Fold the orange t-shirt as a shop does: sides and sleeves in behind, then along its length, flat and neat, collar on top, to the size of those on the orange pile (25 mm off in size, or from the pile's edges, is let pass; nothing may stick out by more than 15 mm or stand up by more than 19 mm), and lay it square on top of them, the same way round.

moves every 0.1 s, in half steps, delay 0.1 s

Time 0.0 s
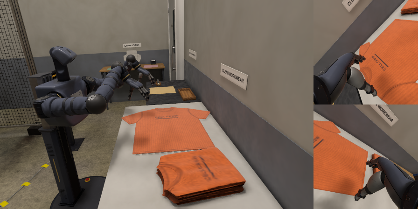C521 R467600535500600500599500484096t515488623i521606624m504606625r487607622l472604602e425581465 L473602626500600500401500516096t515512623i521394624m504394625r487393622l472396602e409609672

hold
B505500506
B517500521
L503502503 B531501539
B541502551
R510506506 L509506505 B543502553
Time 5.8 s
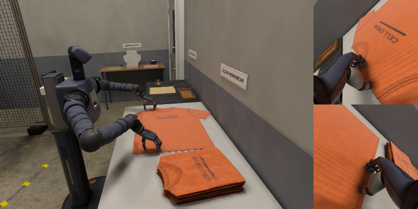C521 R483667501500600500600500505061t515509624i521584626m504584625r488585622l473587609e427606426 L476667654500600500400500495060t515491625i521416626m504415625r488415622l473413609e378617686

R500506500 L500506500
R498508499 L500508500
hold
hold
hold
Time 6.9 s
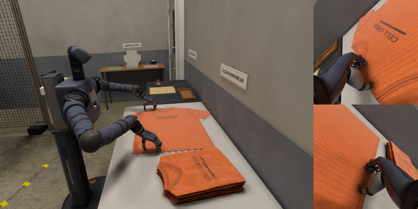C521 R483669501501600500600499506061t515509624i521584625m504584625r488585622l473587609e427607426 L476669654501600500400501495060t515491624i521416626m504416625r488415622l473413609e378618685

Lt500499500
Rt500501500
L500512500
Li500500501
Ri500500501 Lt500498501m500500501
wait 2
Rt500505500i500496500m500496500r500496500l500496500 Lt500495500i500504500m500504500r500504500l500504500
Rm500495500r500495500l500495500 Lm500505500r500505500l500505500
Ri500496500r500495500l500495500 L497512500i500505500r500505500l500505500
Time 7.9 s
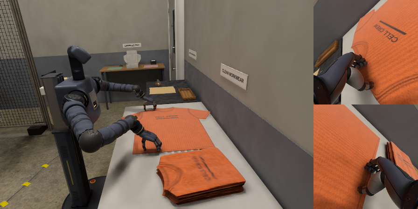C521 R483669501501600500600499505060t515509624i521584626m504584625r488584622l473586609e427607426 L476669654501600500400501495060t515491625i521416626m504416625r488416622l473414609e378619685

Rt500505500i500495500m500495500r500495500l500495500 Lt500495500i500505500m500505500r500505500l500505500
Rt500505500i500495500m500495500r500495500l500495500 Lt500495500i500505500m500505500r500505500l500505500
Rt500505500i500495500r500495500l500495500 L500512500i500505500m500505500r500505500l500505500
Rt500505500i500495500m500495500r500495500l500495500 Lt500495500i500505500m500505500r500505500l500505500
Rt500505500i500495500m500496500r500495500l500495500 Li500505500m500505500r500505500l500505500
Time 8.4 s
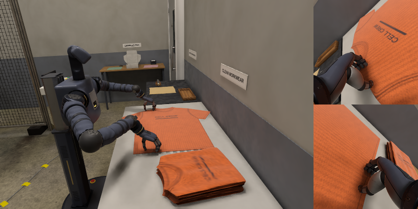C521 R483669501501600500600499506051t515513624i521578625m504577625r488576622l473577609e427607426 L476669654501600500400501495050t514487624i521422625m504423625r488424622l473423609e377618685

Rt500505500i500495500m500496500r500495500l500495500 Lt501495500i500505500m500505500r500505500l500505500
R498508499t500505500i500495500m500496500r500495500l500495500 Lt501495500i500505500m500505500r500505500l500505500
Rt500505500i500495500m500496500r500495500l500495500 Lt501495500i500505500m500505500r500505500l500505500
R501510498t500505500i500494500m500496500r500495500l500495500 L499514502t500495500i500506500m500505500r500505500l500505500
Rt500505500i500494500m500496500r500495500l500495500 Lt500495500i500506500m500505500r500505500l500505500
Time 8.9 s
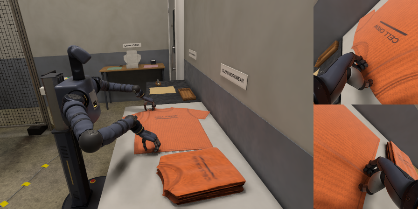C521 R483669501501600500600499506041t515517624i521572626m504572625r488568622l472569609e427607426 L476669654501600500400501495040t515483624i521427626m504428625r488432622l472431609e378618685

Rt500505500i500494500m500496500r500495500l500495500 Lt500494500i500506500m500505500r500505500l500505500
Rt500506500i500494500m500496500r500495500l500495500 Lt500494500i500506500m500505500r500505500l500505500
Rt500506500i500494499m500496500r500495500l500495500 L497512500t500494500i500506500m500505500r500505500l500505500
R498510499t500506500i500493499m500496500r500494500l500495500 Lt500494500i500507500m500505500r500505500l500505500
Rt500506500i500494500m500496500r500494500l500495500 L497514500t500494500i500507500m500506500r500505500l500505500
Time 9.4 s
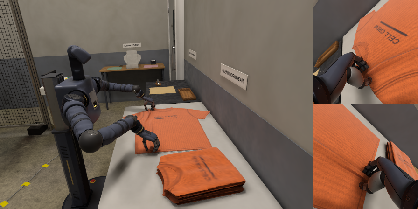C521 R484669501501600500600499506029t515522624i521565626m504566625r488561622l472562609e427607426 L476668654501600500400501495028t515477625i521433626m504434626r488439622l472438609e377618685

Rt500506500m500496500r500494500l500494500 Lt500494500i500508500m500506500r500505500l500506500
Rt500507500i500495500m500496500r500494500l500494500 Lt500494500i500504499m500506500r500505500l500506500
Rt500507499i500493499m500496500r500494500l501494500 L497514500t500494500i500502499m500506500r500505500l501506500
Rt500507499i500493499m500496500r500494500l501494500 Lt500494500m500506499r500506500l501506500
Rt500506500i500494500m500496501 Lt500493500m500506500r500506500
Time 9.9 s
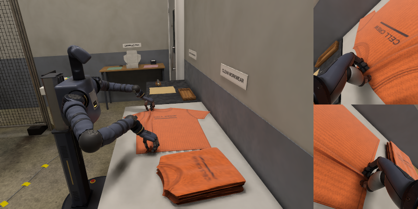C521 R483668501501600500600499506016t515528625i521558626m504560625r488551622l472553609e427607426 L476668654502600500400502495013t515469625i521440626m504442626r488447622l472447609e377618685

R500508500t500505500i500494500m500496500 L499512502t500493500m500501500
Rt500505500i500494499m500495500 Lt500492499
R498510499t500506500i500493498m500495500 Lt500492499
Rt500506500m500495500 Lt500492497i500504499m500504499r500496500l500495500
Rt500502500i499498500m500495500 L499512502t501481493i500510497m500507497
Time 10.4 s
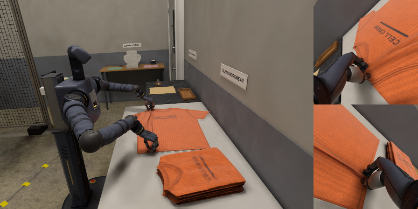C521 R484668501501600500600499506004t515534625i522552626m504553625r488548622l473549609e427607426 L476668654501600500400501495006t515463625i521440625m504443626r488453622l473451609e378618685

Rt500504499 Lt503472487i499515495m500511496l500496500
Rt501515495i499491497m500496498 Lt503471486i499516494m500511496
R498510499t502526490i498485494m500494496 L497510500
Rt504534485i498481492m501492495
Li499514494
